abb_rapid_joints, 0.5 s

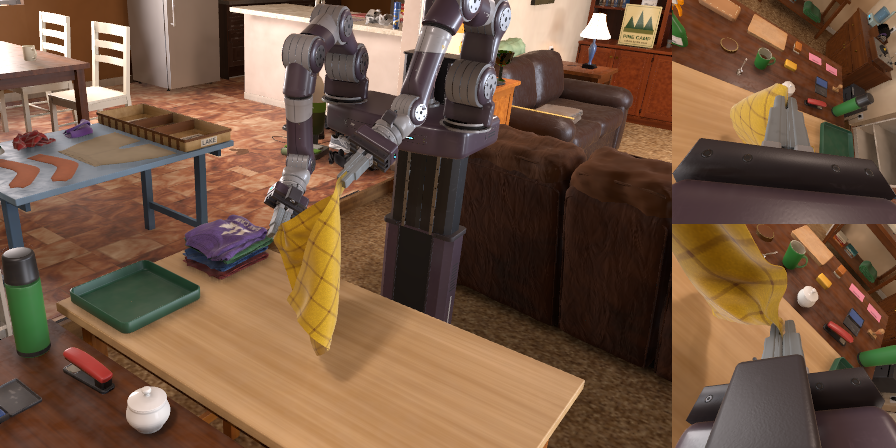R joints -13 47 51 89 -9 -66 -41, 502 -58 1070, 79 32 -52, 59 -59 54, 5. L joints -3 -15 75 92 -11 -32 -152, 517 143 1261, 84 -14 -53, 4 -95 32, 2. Torso joints 982. Base. Camera 1546 858 1711, -75 -53 -40, -60 80 5
T_ROB_R: MoveAbsJ [-12.6,46.6,51.0,89.4,-8.8,-65.9,-40.6], vmax, fine, tool0;
T_ROB_R: g_MoveTo 5.0;
T_ROB_L: MoveAbsJ [-3.0,-14.6,75.5,92.3,-11.1,-31.7,-152.3], vmax, fine, tool0;
T_ROB_L: g_MoveTo 1.8;
Set_torso [982.2];
Set_base [0.0,0.0,0.0];

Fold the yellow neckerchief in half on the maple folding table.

T_ROB_R: MoveAbsJ [-5.2,41.2,48.1,91.9,-18.3,-57.9,-51.0], vmax, fine, tool0;
T_ROB_R: g_MoveTo 0.0;
T_ROB_L: MoveAbsJ [-10.7,-17.6,78.8,97.3,13.9,-37.0,-148.7], vmax, fine, tool0;
T_ROB_L: g_MoveTo 0.0;
